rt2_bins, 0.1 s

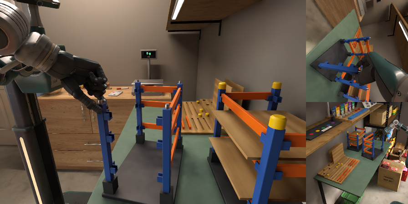R 480 -424 268, 58 -11 -81, 17 99 -2, 6, tips 14 33 124, 16 63 125, 6 45 63, -10 43 56, -22 41 51. Base. Camera 631 -792 400, -6 95 -31, 100 6 -2

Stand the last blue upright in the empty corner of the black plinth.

0 128 128 128 128 128 128 232 129 127 128 128 129 128 128 128 128 128 128 128 128 128 128 128 128 128
